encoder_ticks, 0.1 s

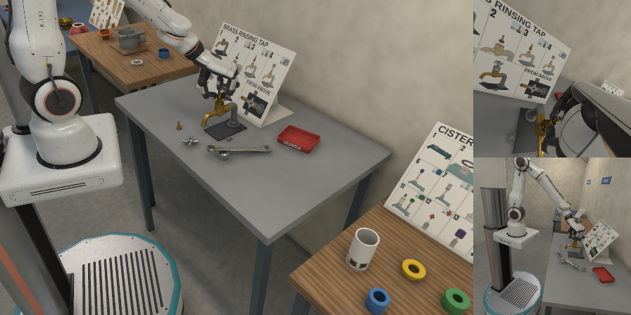R joints -22 2 133 -70 23 80, 546 143 982, 4 -1 -100, 99 -10 4, 6, tips 24 44 155, 26 79 157, 9 64 89, -14 61 80, -31 59 72. Torso joints 561. Base. Camera 223 -875 1570, 28 73 -62, 94 -33 4
1797,2072,3566,1248,2305,2953,6,24,44,155,26,79,157,9,64,89,-14,61,80,-31,59,72,561,0,0,2048

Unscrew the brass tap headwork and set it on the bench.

1800,2070,3568,1243,2303,2965,10,24,41,155,26,80,156,9,63,89,-14,61,79,-30,59,72,561,0,0,2048
